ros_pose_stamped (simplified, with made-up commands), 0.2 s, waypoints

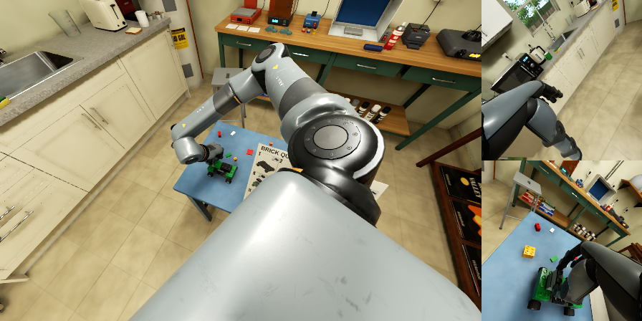R 461 -252 100, 0 0 -100, 11 -99 0, 14, tips 16 25 123, 25 66 125, 6 45 64, -14 42 56. L 433 471 413, 1 0 -100, -100 0 -1, 96, tips 17 13 122, 29 -106 123, 6 -107 125, -18 -107 121. Base. Head -46 58. Camera 98 -50 721, 37 -39 -85, -72 -69 0
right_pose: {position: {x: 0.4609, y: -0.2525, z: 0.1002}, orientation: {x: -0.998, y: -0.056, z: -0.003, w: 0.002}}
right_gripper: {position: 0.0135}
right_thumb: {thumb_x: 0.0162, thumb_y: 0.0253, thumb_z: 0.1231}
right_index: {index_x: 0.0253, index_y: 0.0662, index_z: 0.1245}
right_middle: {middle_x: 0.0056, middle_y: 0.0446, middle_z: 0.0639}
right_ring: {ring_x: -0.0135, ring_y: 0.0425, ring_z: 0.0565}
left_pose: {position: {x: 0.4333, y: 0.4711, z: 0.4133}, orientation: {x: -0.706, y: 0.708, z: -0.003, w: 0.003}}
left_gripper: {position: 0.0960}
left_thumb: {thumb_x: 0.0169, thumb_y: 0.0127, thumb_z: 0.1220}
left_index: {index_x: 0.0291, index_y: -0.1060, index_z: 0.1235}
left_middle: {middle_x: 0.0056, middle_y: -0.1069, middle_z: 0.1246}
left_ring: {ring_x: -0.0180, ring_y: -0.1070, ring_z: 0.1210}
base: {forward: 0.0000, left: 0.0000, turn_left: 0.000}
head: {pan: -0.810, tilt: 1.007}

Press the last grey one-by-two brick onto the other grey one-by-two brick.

right_pose: {position: {x: 0.4606, y: -0.2528, z: 0.0943}, orientation: {x: -0.998, y: -0.056, z: -0.002, w: 0.002}}
right_gripper: {position: 0.0000}
right_thumb: {thumb_x: 0.0214, thumb_y: 0.0482, thumb_z: 0.1161}
right_index: {index_x: 0.0233, index_y: 0.0442, index_z: 0.1165}
right_middle: {middle_x: 0.0056, middle_y: 0.0441, middle_z: 0.0641}
right_ring: {ring_x: -0.0134, ring_y: 0.0425, ring_z: 0.0564}
left_pose: {position: {x: 0.4334, y: 0.4711, z: 0.4133}, orientation: {x: -0.706, y: 0.708, z: -0.003, w: 0.003}}
